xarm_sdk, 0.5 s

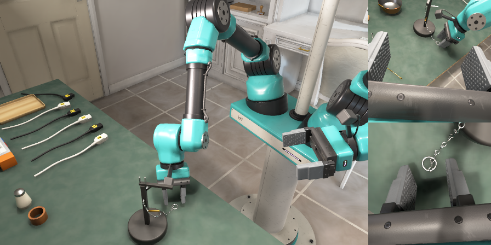R 646 87 22, 17 37 -91, 90 -43 0, 40. L 471 323 288, 82 -53 -22, -53 -84 3, 94. Camera 947 605 728, -44 -68 -58, -84 55 0
right.set_servo_cartesian([646.2, 87.0, 21.9, -179.9, -23.9, 64.6])
right.set_gripper_position(365)
left.set_servo_cartesian([471.2, 323.2, 288.0, 172.4, -77.0, -25.0])
left.set_gripper_position(850)

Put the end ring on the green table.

right.set_servo_cartesian([628.1, 49.2, 94.0, -180.0, -23.9, 64.6])
right.set_gripper_position(471)
left.set_servo_cartesian([471.2, 323.2, 288.1, 172.4, -77.0, -25.0])
